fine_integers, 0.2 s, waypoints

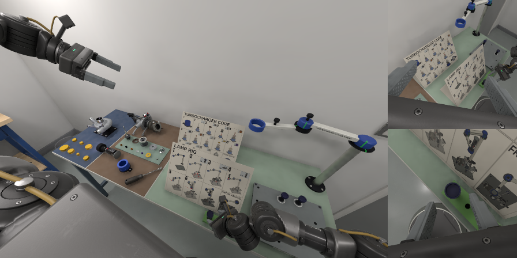R 348 58 119, 23 45 -86, 89 -46 0, 54. L 401 495 645, 58 -60 -55, -75 -65 -9, 110. Base. Camera 123 40 823, 65 36 -67, 49 -87 0
34791,5847,11938,-23811,-14547,-6556,5406,40104,49530,64501,22626,-11033,12690,11000,0,0,0

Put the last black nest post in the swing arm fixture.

35334,6968,10026,-23816,-14540,-6550,5406,40118,49580,64478,22626,-11036,12697,11000,-3,-1,-1
